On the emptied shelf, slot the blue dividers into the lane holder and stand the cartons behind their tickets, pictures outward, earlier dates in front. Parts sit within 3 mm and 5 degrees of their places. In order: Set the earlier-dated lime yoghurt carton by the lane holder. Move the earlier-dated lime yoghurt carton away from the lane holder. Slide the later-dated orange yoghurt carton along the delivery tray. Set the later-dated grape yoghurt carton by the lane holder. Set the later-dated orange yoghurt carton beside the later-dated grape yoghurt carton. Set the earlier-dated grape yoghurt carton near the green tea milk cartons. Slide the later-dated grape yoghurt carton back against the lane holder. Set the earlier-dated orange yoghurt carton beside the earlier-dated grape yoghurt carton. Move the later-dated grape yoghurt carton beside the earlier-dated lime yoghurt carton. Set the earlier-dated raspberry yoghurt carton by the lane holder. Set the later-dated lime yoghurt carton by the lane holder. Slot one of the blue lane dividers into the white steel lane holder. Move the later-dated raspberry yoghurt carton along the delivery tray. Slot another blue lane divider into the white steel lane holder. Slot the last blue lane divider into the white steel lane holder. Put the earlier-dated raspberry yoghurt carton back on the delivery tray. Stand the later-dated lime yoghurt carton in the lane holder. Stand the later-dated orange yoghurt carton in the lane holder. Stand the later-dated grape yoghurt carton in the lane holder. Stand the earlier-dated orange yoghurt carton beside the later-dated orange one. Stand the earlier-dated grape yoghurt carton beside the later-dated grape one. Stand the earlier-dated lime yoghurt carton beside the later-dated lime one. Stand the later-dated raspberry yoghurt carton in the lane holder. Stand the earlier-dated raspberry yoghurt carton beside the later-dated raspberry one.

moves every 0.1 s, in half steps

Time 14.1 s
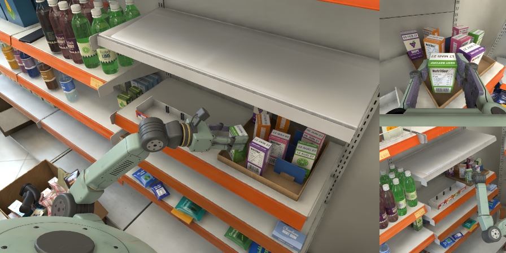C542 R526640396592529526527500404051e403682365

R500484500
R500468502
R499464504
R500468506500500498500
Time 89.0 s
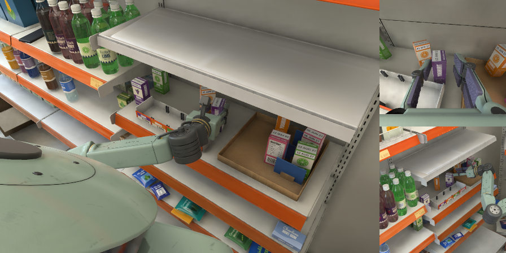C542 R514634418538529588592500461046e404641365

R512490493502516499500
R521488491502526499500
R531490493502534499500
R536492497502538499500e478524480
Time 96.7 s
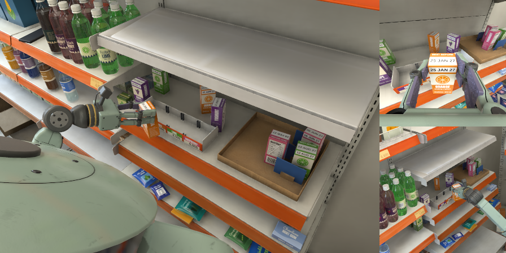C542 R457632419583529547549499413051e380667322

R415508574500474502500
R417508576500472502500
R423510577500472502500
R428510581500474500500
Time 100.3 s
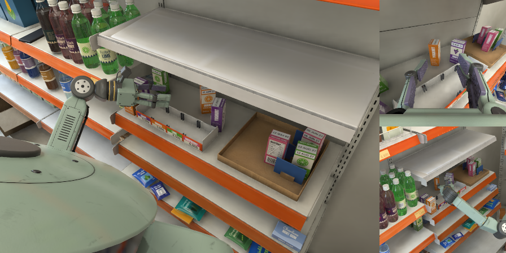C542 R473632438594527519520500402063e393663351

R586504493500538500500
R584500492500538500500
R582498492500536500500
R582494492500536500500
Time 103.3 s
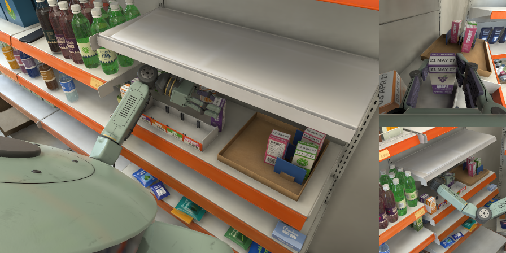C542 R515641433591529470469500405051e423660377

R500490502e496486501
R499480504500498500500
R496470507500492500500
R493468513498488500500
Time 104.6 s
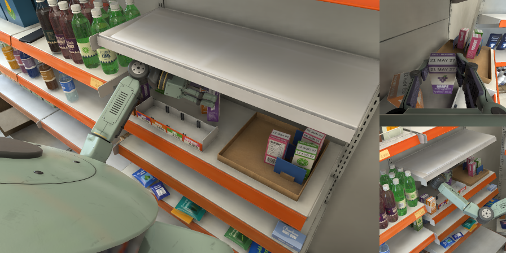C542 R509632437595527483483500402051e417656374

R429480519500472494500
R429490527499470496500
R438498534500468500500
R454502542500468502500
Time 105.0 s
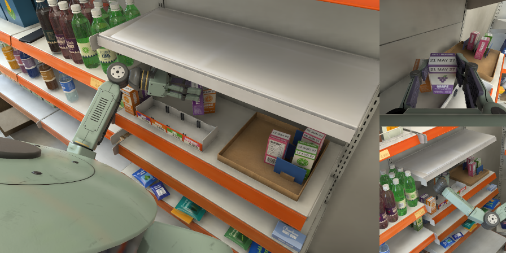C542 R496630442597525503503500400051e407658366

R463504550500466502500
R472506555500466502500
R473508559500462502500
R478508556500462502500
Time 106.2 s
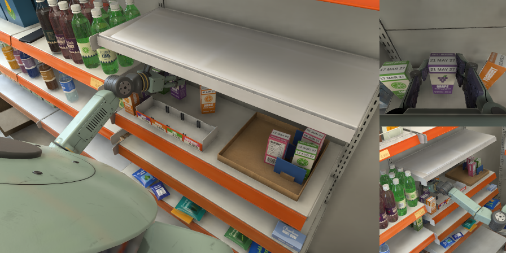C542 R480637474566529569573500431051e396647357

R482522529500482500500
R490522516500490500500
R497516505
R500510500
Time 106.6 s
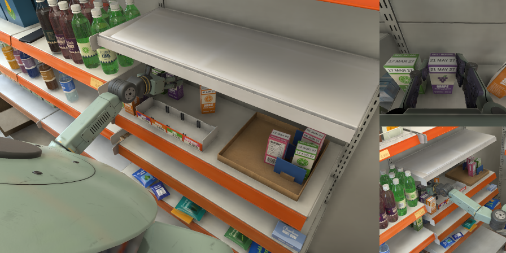C542 R477641478560529575578499438051e396646357

hold
R500502500
hold
R500502500500500502509
hold
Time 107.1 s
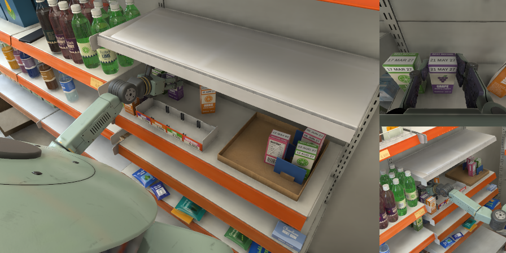C542 R477641478559529575578500438054e396646357

hold
hold
R499498498
R487490484
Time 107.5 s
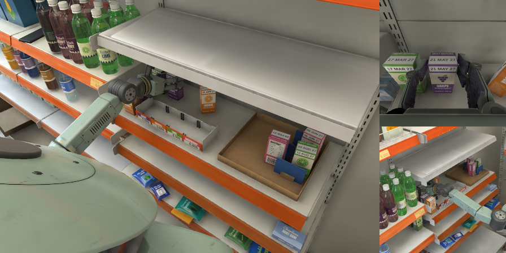C542 R477641478559529575578500438060e395646357

R477478469
R473470458
R483470452498504500488
R503474441498514500500
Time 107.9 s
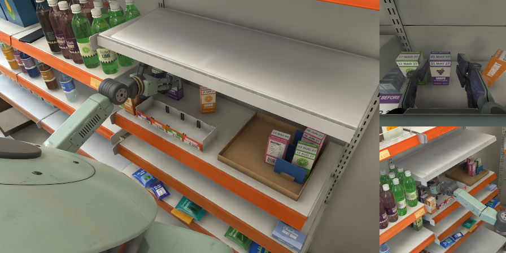C542 R473636469560530574577500437057e391644351

R523476427500524500500
R544484423500534500500
R561492423500540498500
R568498428500542498500
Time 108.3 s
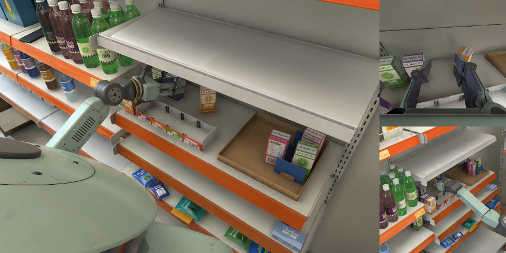C542 R482633454576529558561500421048e389649348

R569502433500542500500
R571500433500542500500
R571500433500544500500
R568500435500544500500
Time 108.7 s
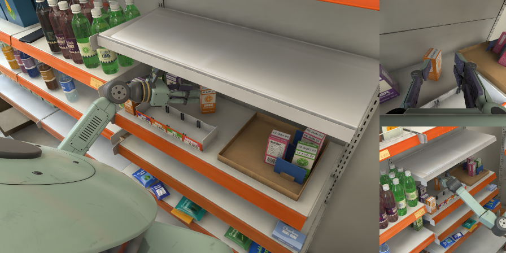C542 R496633440590529533535500406048e393656353

R568500437500542500500
R567500439498540500500
R567500439498542500500
R570500437500542500500
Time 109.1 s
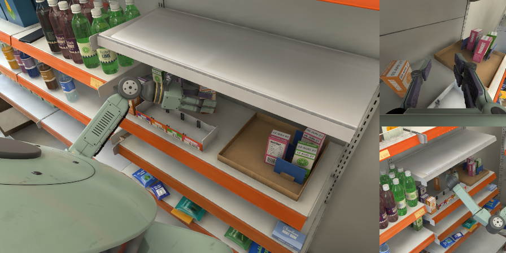C542 R509633427595529506506500400048e401659361

R568500437500542498500
R567498439500540500500
R567498441500540500500
R569498439500540500500
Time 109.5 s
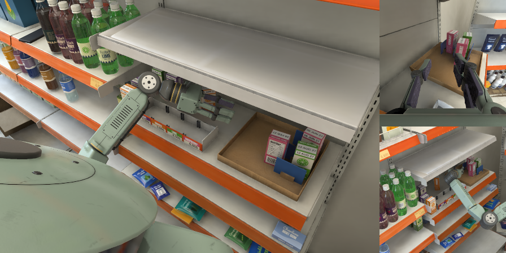C542 R523632414593529479478500402048e411660369

R571498438500542500500
R576500437500540500500
R576504437500536500500
R567510447500528500500e553496526
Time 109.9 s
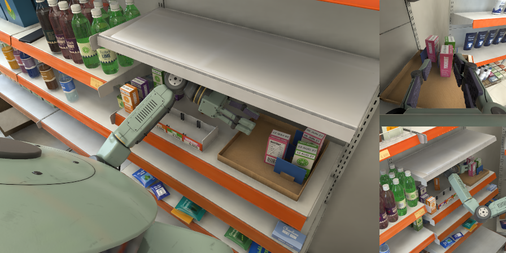C542 R538633401584529455453500412048e425659378

R549512463500518500500
R525508482
R510504494
hold
R500500500
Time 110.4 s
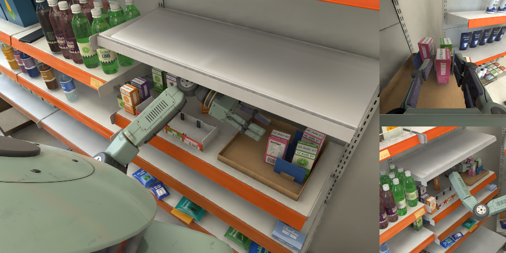C542 R543634398582529450448500415048e430659380

R502502499
R515508489
R532516479
R542524471
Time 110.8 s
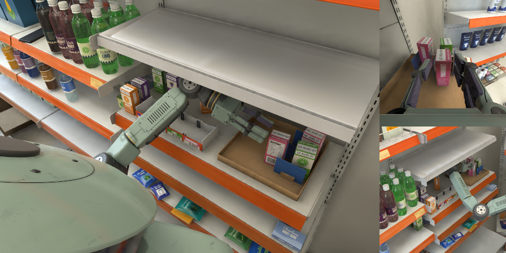C542 R546636396582529450448500415048e431660380

R542526473
R532520479
R519512488
R509504496
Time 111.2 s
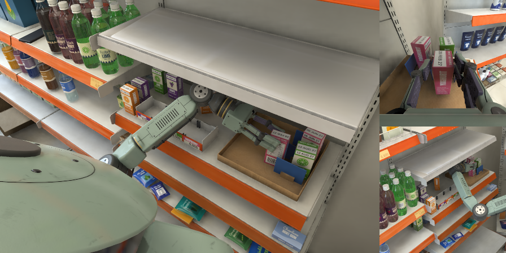C542 R553640392582529450448500415048e433662381

R502502499
hold
R498500500500500500487
R500500500
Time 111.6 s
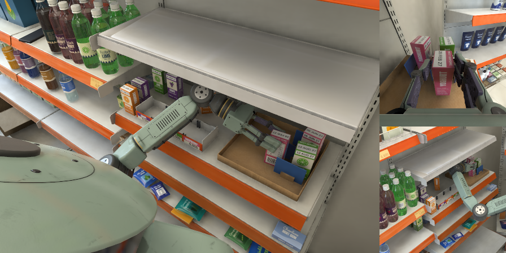C542 R553640391582529450448500415046e433662381

hold
hold
R500498500
R500492502
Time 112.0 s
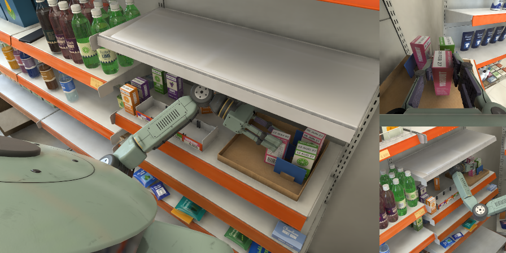C542 R553640391582529450448500415037e434662381

R497484503500498500500
R486478513500494500500
R475476525500488498500
R463476540499482498500
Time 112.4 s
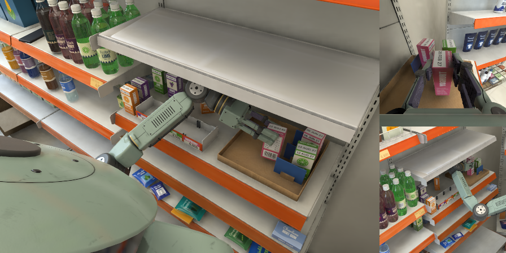C542 R550636395585529455453500412037e431660380

R455480548499478498500
R459484547499480498500
R468490537500484498500
R485494519500492500500
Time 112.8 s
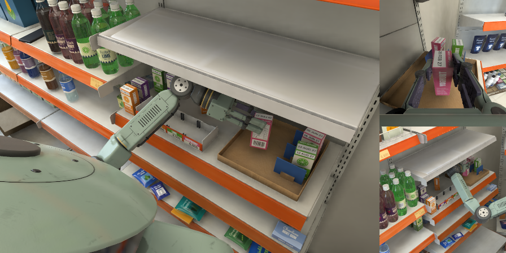C542 R543633403590528466465500406037e424660377

hold
R500498500
hold
R498500501500498500500
R486496515500492500500
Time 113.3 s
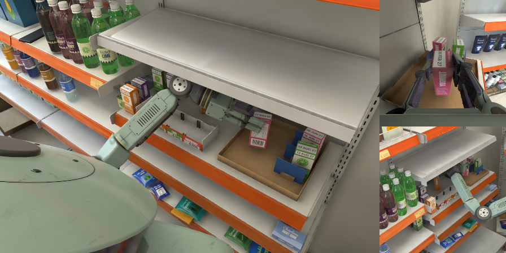C542 R542633404590528467465500406037e424659377

R471492532499484498500
R453490554499474498500
R442490568499466498500
R433490576500462498500e443492465
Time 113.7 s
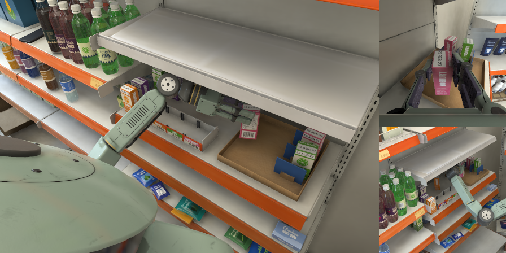C542 R534631414595527482481499402037e416659373

R430492573501462496500e445494463
R427494570499462496500
R424496565500462494500
R415496557500460494500
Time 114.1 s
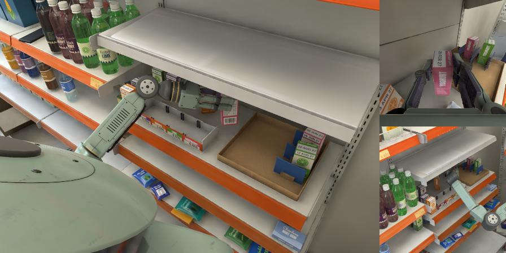C542 R519630428597524508508500400037e406659365

R410496547501462494500
R403494540501462496500
R406496536501462496500
R416496539500464498500
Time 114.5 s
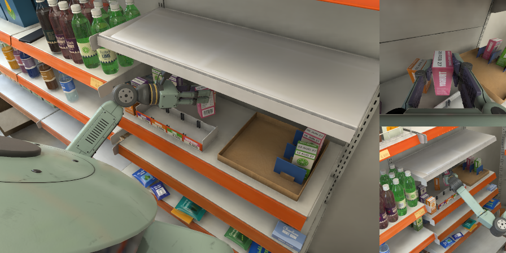C542 R500630437592521534535500406037e394659353

R429500546500468500500
R441504561500466502500
R444508575497464503500
R440514576497462505500
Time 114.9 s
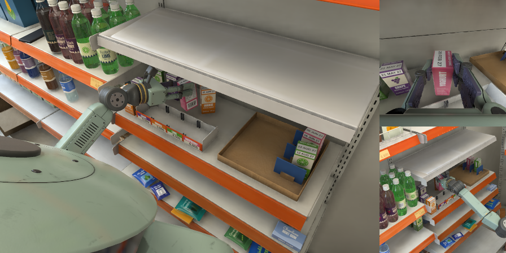C542 R487630449580522555557499418037e389654348

R432522572494462507500
R430528565494466507500
R429532560494470507500
R447532546495478505500
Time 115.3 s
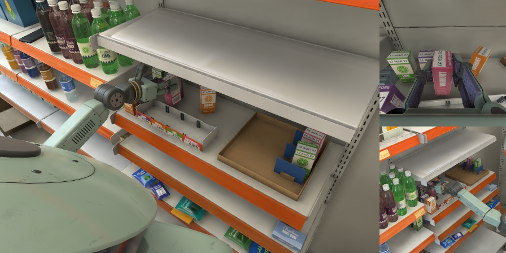C542 R473636463564528572575500434037e387645346

R467528531498488501500
R485524517
R494518509500498500500
R500508502
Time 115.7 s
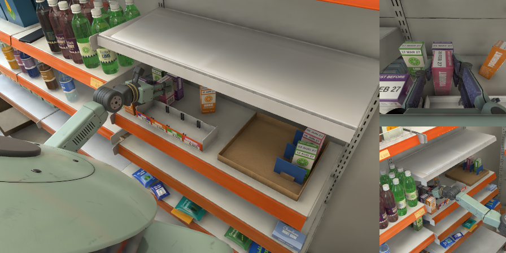C542 R468641467560529575578499438037e387645346

hold
hold
R500504500500500500508
hold
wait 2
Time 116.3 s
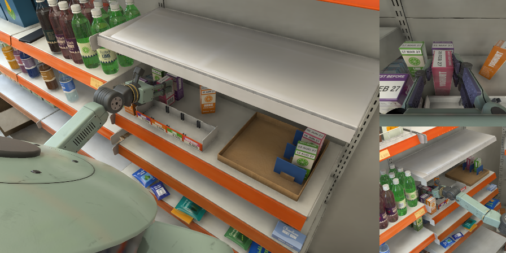C542 R468641467559529575578500438038e387645346

hold
hold
hold
hold
R494494490
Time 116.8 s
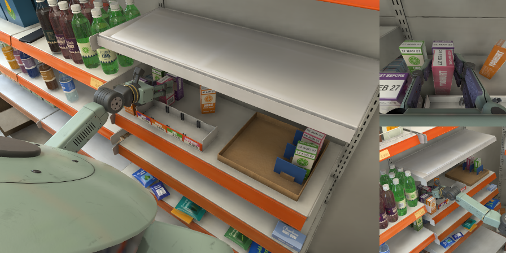C542 R468641467559529575578500438045e387646346

R482484475
R472474462
R472470456
R485472445500506502503
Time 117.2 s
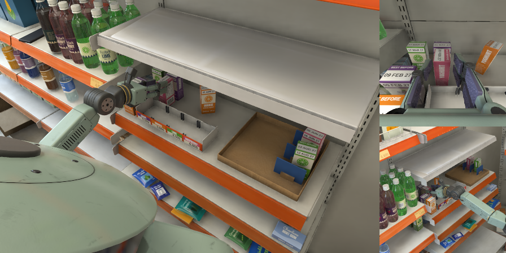C542 R463636459559529575578500438045e383645340

R509474430500516500500
R539478421500526500500
R566486420500534500500
R583494424500538500500
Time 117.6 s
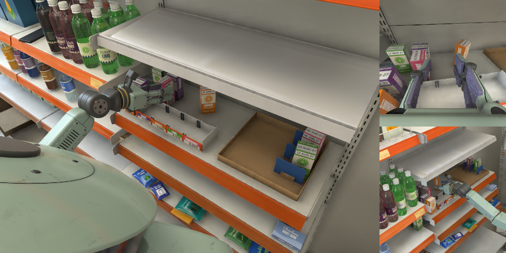C542 R472632443572529563566500425048e381648335

R595500427498540500500
R596500429500540500500
R598500430500542500500
R598502430500542500500
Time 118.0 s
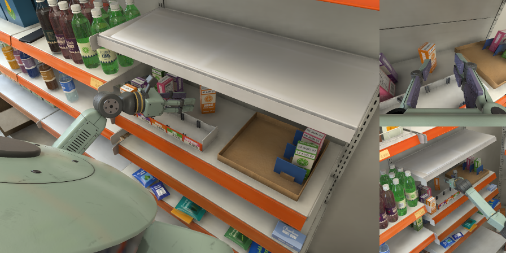C542 R492633429587529540542500409048e385654341

R598502432500542500500
R598500432500540498500
R597500434499542498500
R595500435500540500500
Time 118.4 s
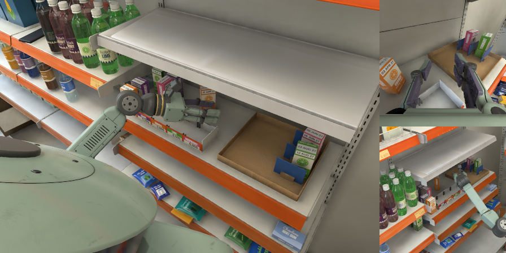C542 R511633415595529514515500401048e393658352

R595500435500540500500
R597500436500540500500
R594500437500540500500
R597500436500542500500
